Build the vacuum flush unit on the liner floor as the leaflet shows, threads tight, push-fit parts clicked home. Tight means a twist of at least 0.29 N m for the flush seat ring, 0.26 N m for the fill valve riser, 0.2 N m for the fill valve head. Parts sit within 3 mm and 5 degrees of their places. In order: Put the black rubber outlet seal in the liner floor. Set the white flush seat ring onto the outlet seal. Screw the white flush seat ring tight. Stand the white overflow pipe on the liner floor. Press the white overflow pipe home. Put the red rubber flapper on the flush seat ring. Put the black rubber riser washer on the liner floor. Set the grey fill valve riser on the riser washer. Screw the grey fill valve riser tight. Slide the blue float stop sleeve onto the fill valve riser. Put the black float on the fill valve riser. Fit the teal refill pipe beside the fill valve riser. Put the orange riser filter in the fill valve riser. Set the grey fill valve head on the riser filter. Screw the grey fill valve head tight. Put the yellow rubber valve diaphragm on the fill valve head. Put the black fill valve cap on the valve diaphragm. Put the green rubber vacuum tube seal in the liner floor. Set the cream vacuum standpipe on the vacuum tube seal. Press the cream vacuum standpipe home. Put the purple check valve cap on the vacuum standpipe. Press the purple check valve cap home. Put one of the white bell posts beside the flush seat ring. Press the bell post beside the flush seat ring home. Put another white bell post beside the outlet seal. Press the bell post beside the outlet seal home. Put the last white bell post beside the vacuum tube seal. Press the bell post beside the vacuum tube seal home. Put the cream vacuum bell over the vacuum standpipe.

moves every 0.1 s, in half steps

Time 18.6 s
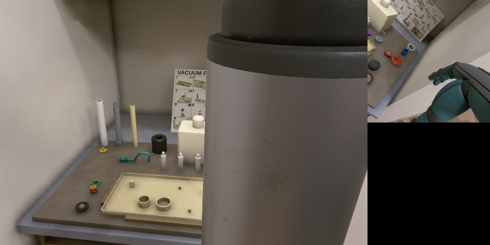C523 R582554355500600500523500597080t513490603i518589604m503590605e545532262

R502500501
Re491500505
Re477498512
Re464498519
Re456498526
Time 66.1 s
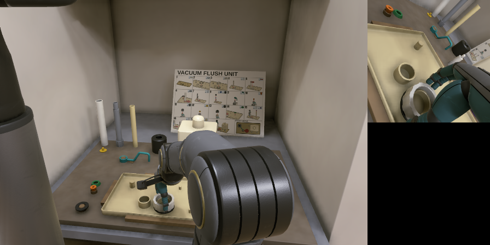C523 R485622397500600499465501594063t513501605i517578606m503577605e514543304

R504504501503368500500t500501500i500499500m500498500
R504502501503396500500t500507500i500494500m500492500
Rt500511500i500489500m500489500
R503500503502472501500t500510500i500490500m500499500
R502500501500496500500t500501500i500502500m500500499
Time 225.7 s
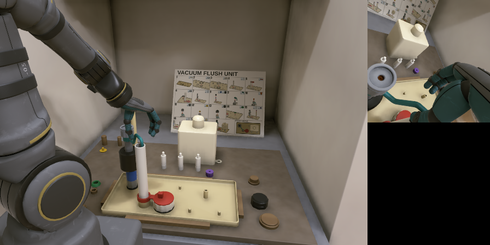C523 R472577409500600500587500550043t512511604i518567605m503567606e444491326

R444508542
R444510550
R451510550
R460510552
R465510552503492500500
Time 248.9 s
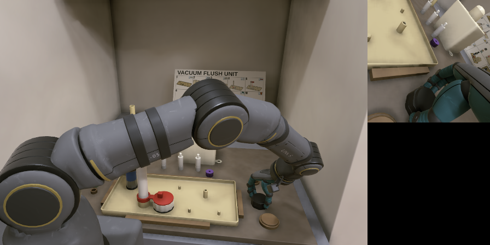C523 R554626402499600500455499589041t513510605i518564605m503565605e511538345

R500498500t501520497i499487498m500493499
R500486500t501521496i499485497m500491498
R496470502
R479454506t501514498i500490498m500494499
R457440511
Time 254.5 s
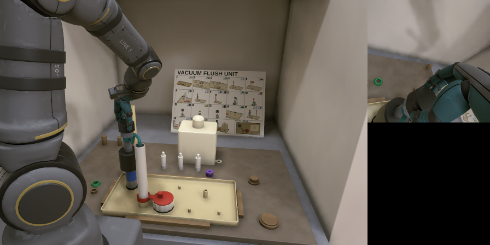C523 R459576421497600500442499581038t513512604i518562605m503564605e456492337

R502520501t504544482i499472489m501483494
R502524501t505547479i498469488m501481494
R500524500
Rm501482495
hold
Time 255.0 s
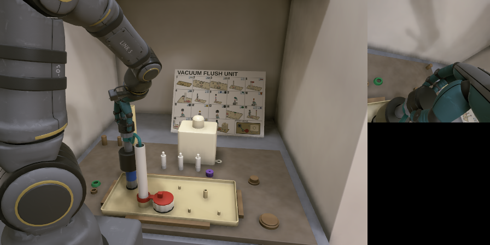C523 R459577421498600500442499581037t513513604i520561605m502564605e457492337

hold
R502512501t504537487i497476492m501486496
R502502501500502500500t501514498i499492498m500495499
R502500501t500499500i500501500m500501500
R503502500500500500500t500499500i500501500
R503502500500500500500t500499500i500502500m500502500
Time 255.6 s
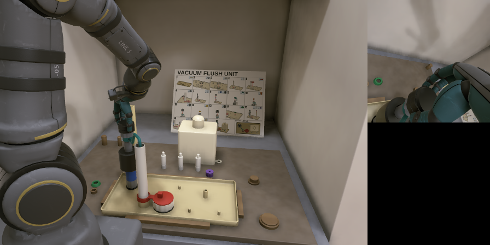C523 R459576421498600500442499582041t512510604i520563605m502565605e456492336

Rt500499500i500502500m500502500
Rt500495499i500505500m500505500
R502494501t500494500i499510500m501509500
R502472501t500496500i498508500m501507500
R496448507500504500500t500504501i497496501m501496501
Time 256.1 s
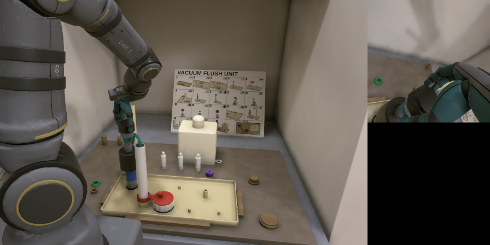C523 R459576421498600500442499582054t512505604i520571605m503573605e456492336

R476434532500518500500t500507500i498494500m501495500
R452434564498536499500m500495500
R427448595498552499500t500505500i500496500m500495500
R410464615498562499500t500501500i500499500m500498500
R404492613503566500500t501511499i500492499m500497500
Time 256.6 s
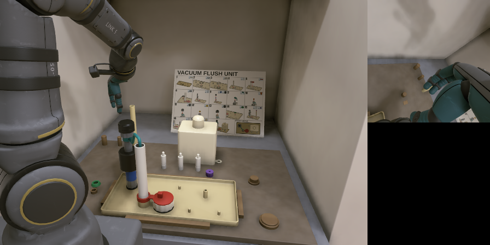C523 R451566431499600498461501592041t512512604i518565605m503566605e454492337

R406522602504568501500t500501500i500499500
R414560577506570499500t501508499i500495499m500496499
R424596549506570499500t500498500i500503500m500499500
R436626515504568498500
R449648484504564498500
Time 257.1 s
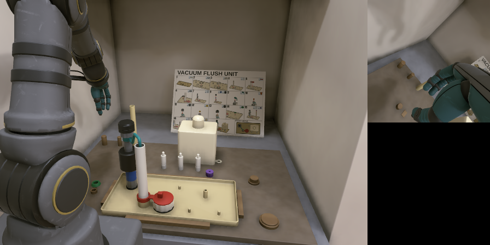C523 R436576445499600499505501600034t513516604i518563605m503564605e454495350

R464658455504560498500
R475660436501556498500
R484654422501552498500
R489646416501550498500
R494626425503544500500
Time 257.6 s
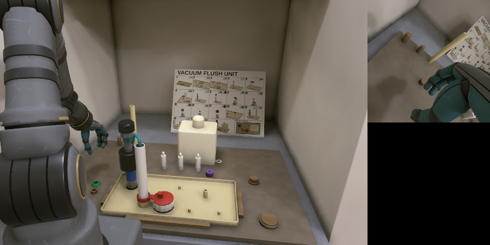C523 R430606434500600499540501592036t513515604i518564605m503564605e441501360

R497600441503538500500
R501564462
R502536478
R502514491500506500500
hold
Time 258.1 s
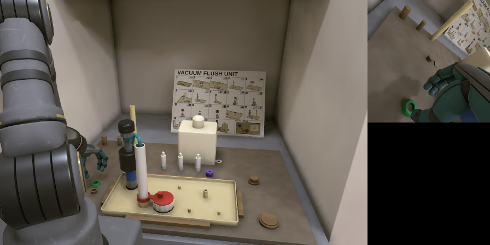C523 R430619426500600500555500584036t513515604i518564605m503564605e435505365

hold
hold
R501518498
R503536497
R503550497
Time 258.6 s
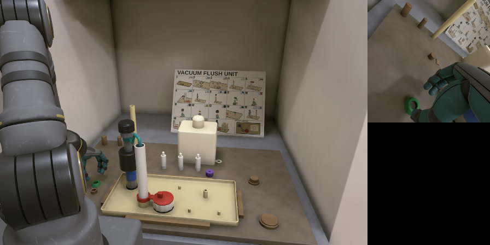C523 R429622426500600500555500584036t513515604i518564605m503564605e434506366

R501552498t500502500i500498500m500498500
R501540498t500508500i500493500m500492500
Rt500511500i500489500m500488500
Rt500510500i500489500m500489500
R502502501t500501500i500499500m500500499
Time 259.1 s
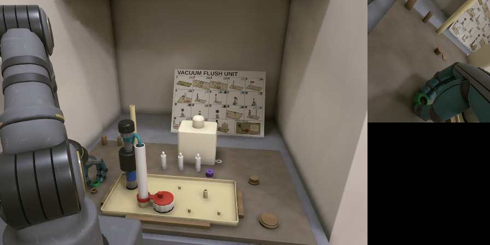C523 R429628426500600500555500584019t513523604i518555605m503555606e431511370

Rt500503499i500501499m500501499
R502498501
R502486501t500505499i500497500m500497500
R504468501t500502500i500497500
R506430502500498500500
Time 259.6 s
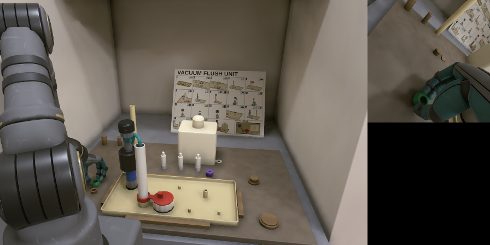C523 R430626426500600500555500584018t513524604i518555605m503555605e432510369

R511392506500496500500
R523358513500492500500t500504500
R536338522499488502500
R556330530499486502500
R572332538499482502500t500505499i500497500m500497500
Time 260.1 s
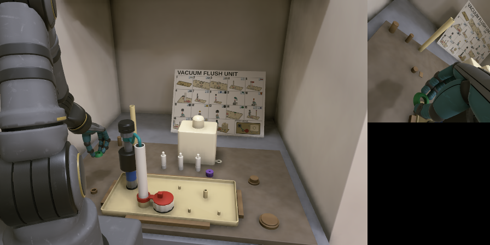C523 R435599429500600500550500586018t513524605i518554605m503554605e442498355

R591340544500480500500t500506498m500497499
R605350545500476500500i500496499m500496499
R622364543500472500500
R636378536500468500500t500505499i500497499
R653402522501462498500t500506499
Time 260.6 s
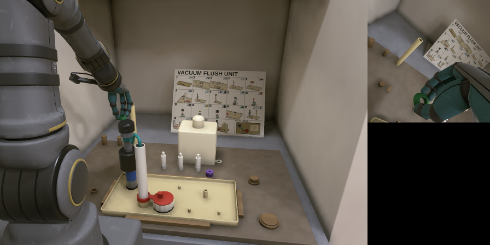C523 R456573437499600499536501593016t513524604i518553605m503553605e451492341

R661428506501458498500
R664468480501454498500
R662504457501452498500
R651546435503452500500
R640576421503454500500
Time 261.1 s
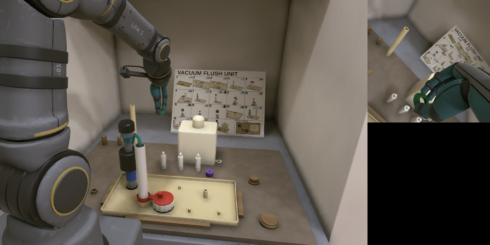C523 R485570431499600499508501600016t513525604i518553605m503553605e456492339

R625602414503458500500
R612618414503462500500
R600632416501464498500
R592642420501466498500
R584650426501468498500
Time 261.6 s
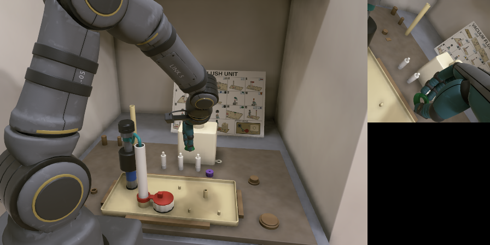C523 R506593415499600499484501599016t513525604i518553605m503553605e469496346

R576654436501472498500
R559642450501474498500
R544622466501478498500
R524584481
hold
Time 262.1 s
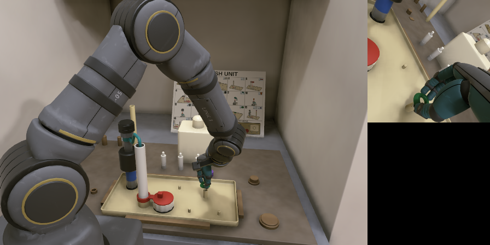C523 R515617407500600500470500595016t513525604i518553605m503553605e487508353

Rt501505499m501497499
Ri500498500
hold
hold
Rt500504499
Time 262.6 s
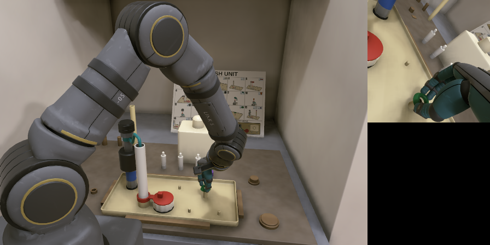C523 R516618407500600500469500595016t513524605i518553605m504553605e489510354

R502500501
R502504501
R502508501
R502510501
R502512501
R502512501
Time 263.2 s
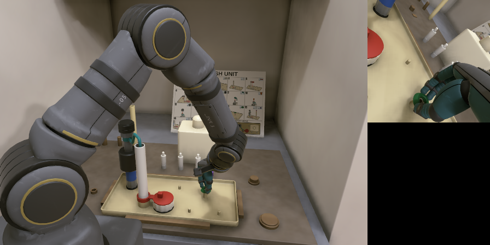C523 R516620407500600500469500595016t513524605i518553605m504553605e489511354

R500514500
R501516498
R500498500t500505499
Rt500505499
hold
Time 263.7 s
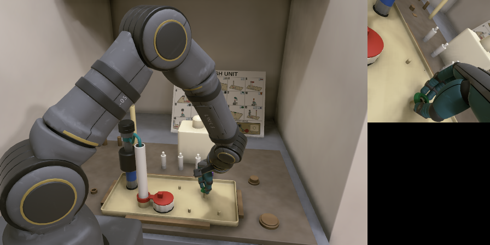C523 R516620407500600500469500595015t513525604i518553605m504553605e490511354

R500498500
hold
hold
R500492500
R500486500
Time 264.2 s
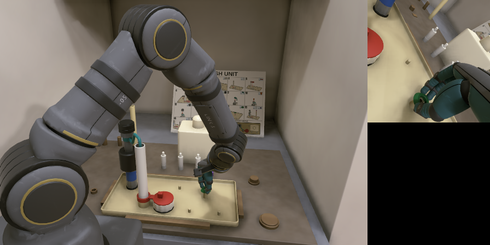C523 R516620407500600500469500595016t513525604i518553605m504553605e490511354

R500486500
R500490500
hold
hold
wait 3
R499502502
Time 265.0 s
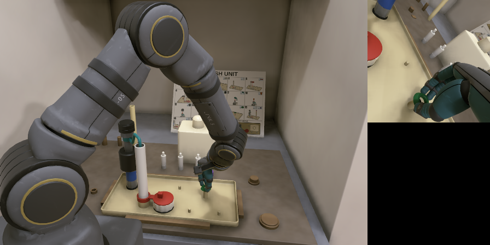C523 R516618407500600500469500595016t513525605i518553605m504553606e489510354

R499506502t499504499
R499510502
R500512500
R502512501t500504499
R502514501
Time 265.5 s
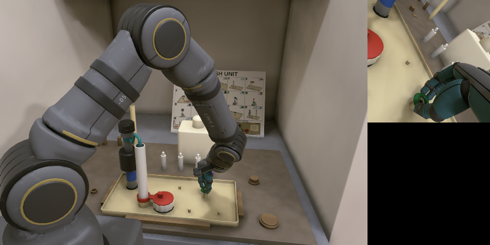C523 R516620407500600500469500595016t513525605i518553605m504553605e489511354

R500514500
R500516500
R500500500t501505499
hold
hold
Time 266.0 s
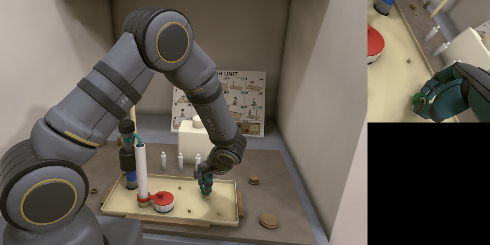C523 R516621407500600500469500595017t513524605i518553605m504554606e490511354

hold
hold
hold
hold
hold
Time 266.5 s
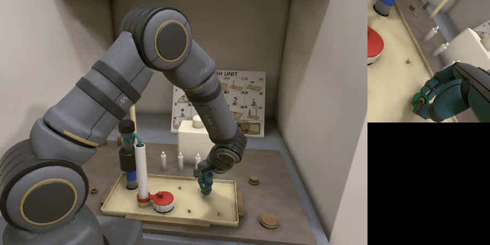C523 R516620407500600500469500595018t514523605i518554605m504554606e490511354

Rt500507498
R498502499502500501500
R498506499
R498510499m500496498
R499512502
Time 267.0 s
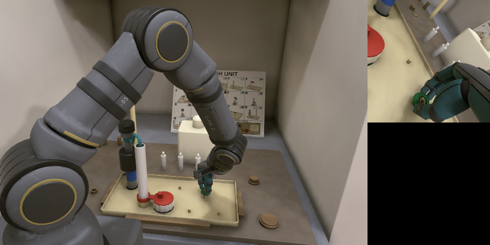C523 R516621407500600501469499595018t513523605i518554606m504554606e490512354

R499514502
R500516500
R500516500
R500514500
R500514500
